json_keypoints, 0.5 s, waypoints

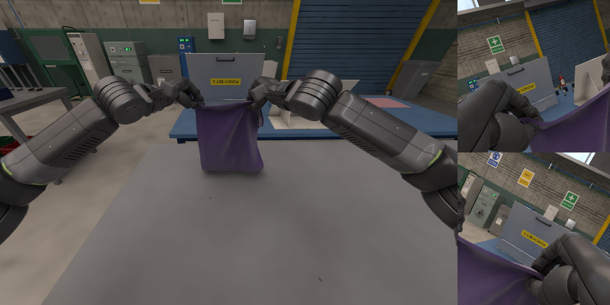R 661 -67 324, 56 33 -76, 76 16 63, 0, tips 14 44 123, 17 59 125, 3 55 124, -13 52 122, -27 54 109. L 660 90 324, 50 -49 -71, -77 12 -63, 0, tips 12 -51 120, 20 -56 126, 3 -58 125, -12 -51 122, -28 -53 109. Base. Head 0 26. Camera 164 0 493, 82 0 -57, 0 -100 0
{"right": {"points": [594.1, -106.3, 415.0, 653.6, -68.1, 317.5, 668.8, -65.0, 330.1], "thumb": [14.0, 43.7, 122.7], "index": [16.7, 58.6, 125.0], "middle": [3.5, 55.0, 124.1], "ring": [-12.9, 52.5, 121.9], "little": [-27.4, 53.5, 109.5]}, "left": {"points": [600.0, 148.3, 409.4, 652.5, 90.8, 317.5, 667.9, 88.4, 330.1], "thumb": [12.3, -51.4, 120.0], "index": [20.4, -56.0, 125.6], "middle": [2.9, -57.8, 125.2], "ring": [-12.3, -51.0, 121.7], "little": [-28.0, -53.3, 109.1]}, "base": [0.0, 0.0, 0.000], "head": [-0.001, 0.452]}

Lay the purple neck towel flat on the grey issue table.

{"right": {"points": [537.7, -105.8, 369.9, 592.5, -68.9, 269.2, 608.3, -65.6, 281.0], "thumb": [19.8, 72.9, 106.5], "index": [19.4, 39.5, 117.3], "middle": [5.0, 48.0, 120.6], "ring": [-12.9, 52.4, 121.9], "little": [-27.3, 53.5, 109.5]}, "left": {"points": [543.3, 146.9, 363.1, 591.3, 89.8, 268.6, 607.3, 87.3, 280.4], "thumb": [19.6, -72.9, 106.2], "index": [19.4, -36.9, 117.3], "middle": [4.7, -47.5, 120.5], "ring": [-12.3, -50.9, 121.8], "little": [-27.9, -53.3, 109.1]}}
